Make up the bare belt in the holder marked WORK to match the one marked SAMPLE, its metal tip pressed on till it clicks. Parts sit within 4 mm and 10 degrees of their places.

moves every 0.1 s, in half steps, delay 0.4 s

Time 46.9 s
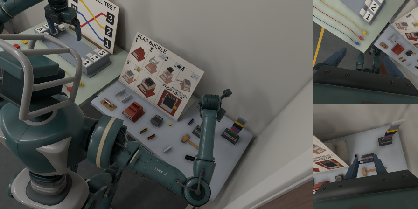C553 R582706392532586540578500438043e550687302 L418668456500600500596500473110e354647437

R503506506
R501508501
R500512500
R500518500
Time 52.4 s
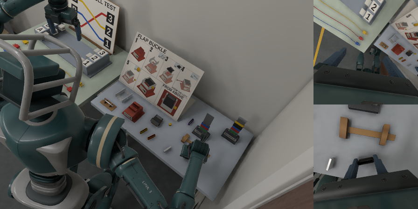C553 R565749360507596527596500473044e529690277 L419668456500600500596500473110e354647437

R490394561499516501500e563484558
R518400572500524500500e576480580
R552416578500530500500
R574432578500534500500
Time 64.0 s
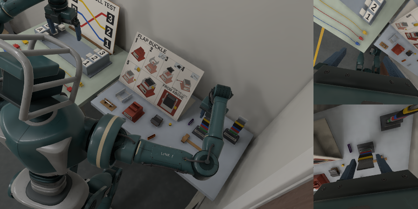C553 R583723394504600505579500438059e557680320 L418668456500600500596500473110e354647437

R445484427504460504500e469508421 Le500498500
R448506430506444506500e464514421
R447520437508434506500e458514423
R444526443510432504500e457512430
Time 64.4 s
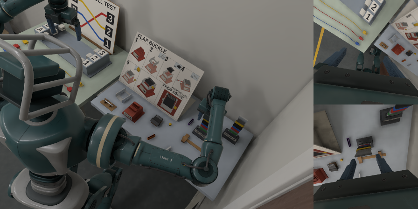C553 R577719387503600506582501442059e555680315 L418668457500600500596500473110e354647437

R438534457511434503500
R434542473511436503500
R427552488513436502500
R421560499516434502500e472510469
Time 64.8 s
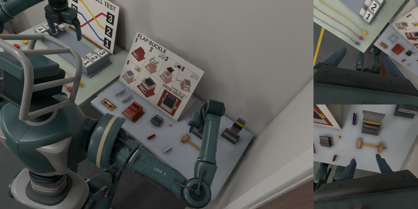C553 R565721371497599512599505485059e546682294 L418668456500600500596500473110e354647437

R422560507516440502500e479516479
R431554507514448500500
R449538505510462499500
R469524503507476499500
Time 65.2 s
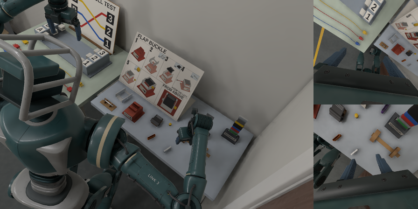C553 R552730368490598517596505527059e540684287 L418668456500600500596500473110e354647437

R486510503
R496504501
hold
R500500500
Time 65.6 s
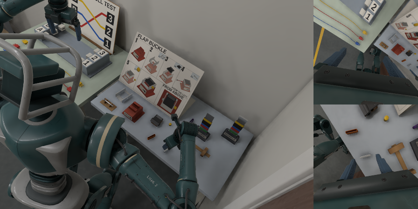C553 R538741369484596522581500559059e536685283 L418668456500600500596500473110e354646437

R500502500
R501510499
R501522499
R501538499
R501550499500498500500
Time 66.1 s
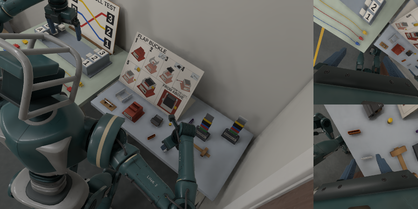C553 R538741370483596522580500560059e536685283 L418668456500600500596500473110e354646437

R501544499e504504504
R500530500500500500478
R500514500
hold
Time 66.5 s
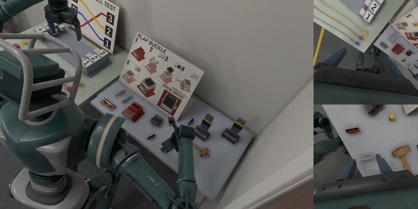C553 R538747369483596522580500560059e536685283 L418668456500600500596500473110e354646437

hold
R500500500
hold
hold
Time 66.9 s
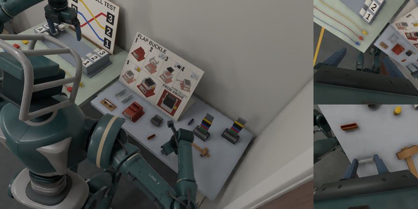C553 R538753369483596522580500560044e537685284 L418668456500600500596500473110e354647437

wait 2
R500484500500500500504
R503462500500502500490
R513434502499510499500
R528412500496520499500e497506497
R555404502494538500500e506506506
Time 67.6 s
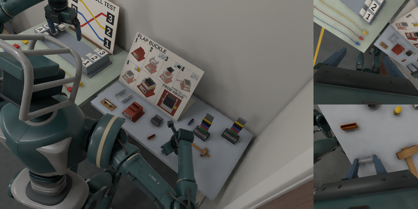C553 R538751369483596522580500560041e537685284 L419668456500600500596500473110e354647437

R581404502493556499500e515500516
R592410505494566497500e524492527
R592414513494570497500e531490531
R583424527497570497500e539488546
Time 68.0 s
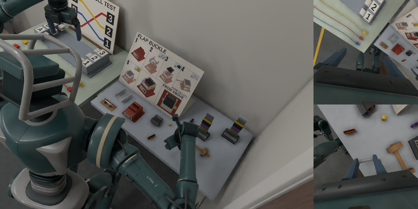C553 R544735369487597522588501547041e537686283 L418668456500600500596500473110e354646437

R573434543499570496500e545484557
R566444558501570496500e545486565
R558454570504568496500
R553462574507564496500
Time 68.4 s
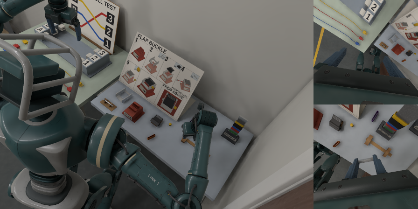C553 R561718371498597522600501506041e541684288 L418668456500600500596500473110e354647437

R549472567507558496500
R541492550506538497500
R532508530503518497500
R518512513
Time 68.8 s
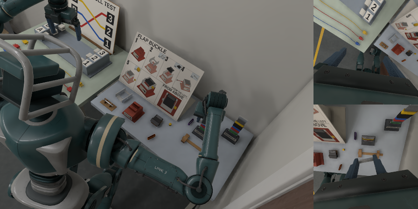C553 R575706385512597522588500453041e552681305 L418668456500600500596500473110e354647437

hold
hold
hold
hold
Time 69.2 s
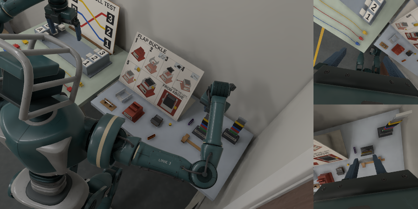C553 R582706393517596521578500438041e555680313 L418668456500600500596500473110e354647437

hold
R503500503
R506502506
R507504507
R507506507
R506508506
R503510503
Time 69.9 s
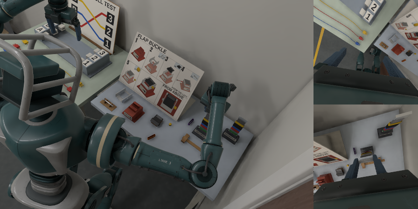C553 R582706393517596521578500438041e555680313 L418668456500600500596500473110e354647437

R500510500
R499510499
R500512500
R500512500
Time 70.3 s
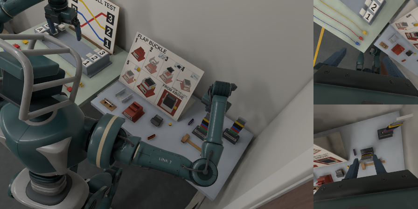C553 R584708394517596521578500438041e555680314 L418668456500600500596500473110e354647437

R500512500
R500514500
R500516500
hold
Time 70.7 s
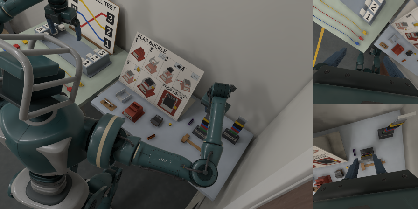C553 R583710394517596522578500438041e555680313 L418668456500600500596500473110e354647437

hold
R500500500
hold
hold
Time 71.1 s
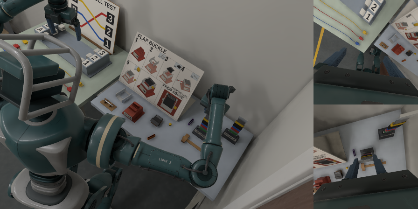C553 R583711394518596522578500438041e555680313 L418668456500600500596500473110e354647437

hold
hold
hold
R501502499
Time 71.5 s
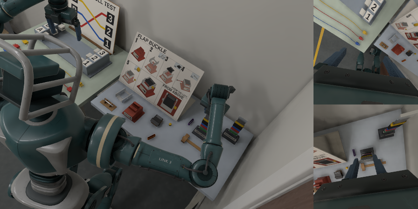C553 R583711394517596521578500438041e555680313 L418668456500600500596500473110e354647437

R501508499
R500512500
R499516499
R501520499
R501524499
R501528499
R501528499
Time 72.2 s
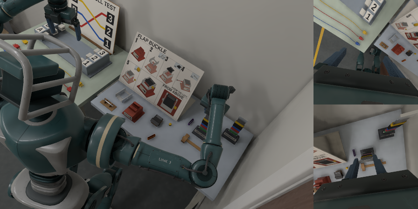C553 R583711394518596522578500438041e555680312 L418668456500600500596500473110e354647437

R500526497
hold
hold
R503504500499500501500
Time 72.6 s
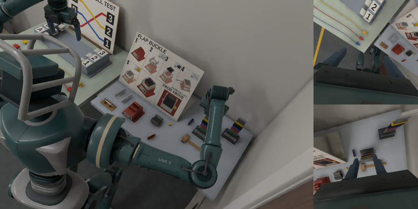C553 R583713394518596523578500438041e554680312 L418668456500600500596500473110e354647437

hold
hold
hold
hold
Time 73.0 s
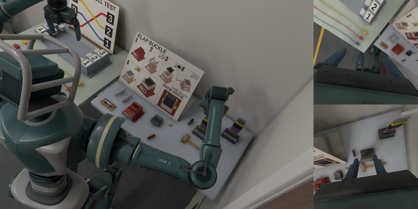C553 R583713394518596523578500438041e554680312 L418668456500600500596500473110e354647437

hold
R500500500500500500500
hold
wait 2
R500502500500500500517
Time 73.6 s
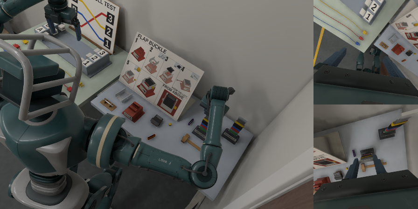C553 R584713394518596523578500438041e554680312 L418668456500600500596500473110e354647437

R500502500499500501500
R499504499
R499502499497498500500
R500496497
R497480497500500500500
R494456494
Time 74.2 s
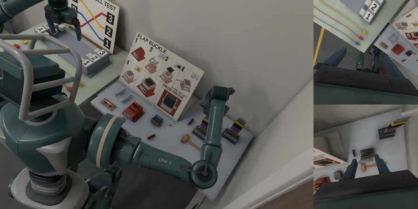C553 R584713394517596522578500438056e554680312 L418668456500600500596500473110e354647437

R490426490
R489402486
R486384483
R486396483
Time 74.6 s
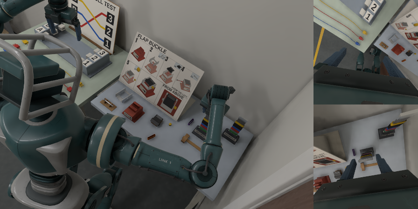C553 R583709393517596522579500438058e555680312 L419668456500600500596500473110e354647437

R487438487
R490476490
R493492490
R493494490
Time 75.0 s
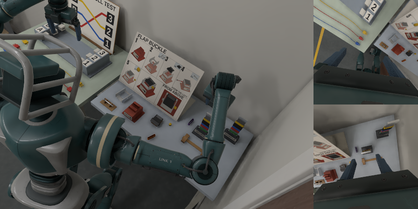C553 R580689390517596522579500438058e556679316 L418668456500600500596500473110e354647437

R493492490
R493490490
R493490490e499498496
R493492490e499498496
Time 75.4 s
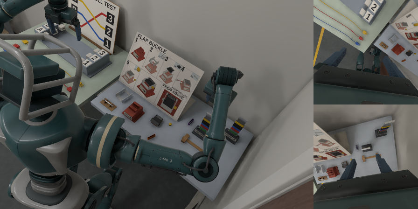C553 R578683388517596522579500438058e556678319 L418668456500600500596500473110e354647437

R492492491e497498494
R492492491e493478482 Le500498500
R492492491e492476480
R490490490e489478480
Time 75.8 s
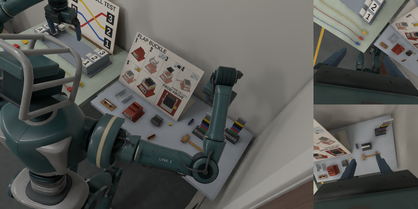C553 R577682386517596522579500438058e556678318 L418668456500600500596500473110e354647437

R489486489e493480484
R489484489e494484489
R490486490e494486489
R487496484e489482474
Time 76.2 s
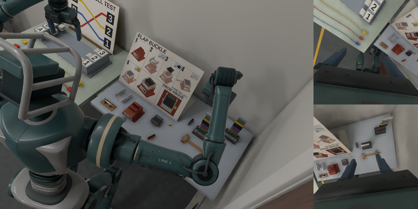C553 R576681384517596522578500438058e556676316 L418668456500600500596500473110e354646437

R471510462e462458425
R452526440e430432386
R451554436e419448383
R461580452e430476412
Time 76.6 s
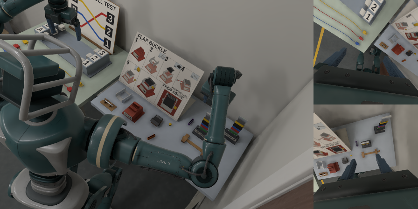C553 R573678381517596522579500438058e554672311 L418668457500600500596500473110e354647437

R476580470e452498443
R486558483e473504470
R494530491
R499512499
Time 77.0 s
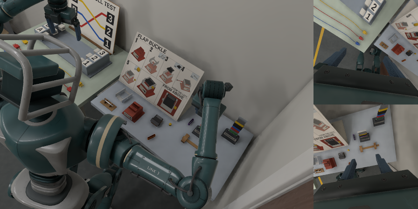C553 R564689370518596522578500438058e539662290 L418668456500600500596500473110e354647437

R500502500
hold
hold
hold
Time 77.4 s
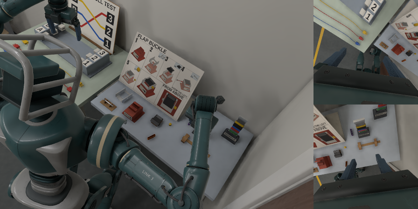C553 R562697368517596522579500438058e536663285 L418668456500600500596500473110e354647437

hold
hold
hold
hold
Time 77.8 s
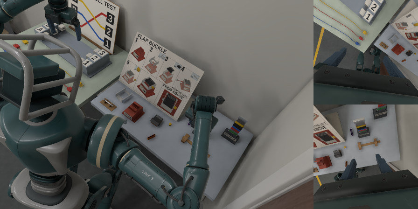C553 R562697368517596522579500438058e536663285 L418668456500600500596500473110e354647437

hold
hold
hold
hold
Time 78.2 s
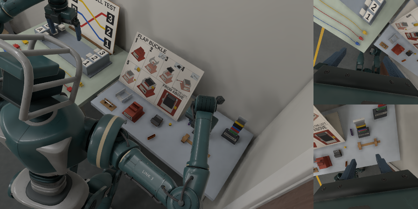C553 R562697368517596522579500438058e536663285 L418668456500600500596500473110e354647437

done
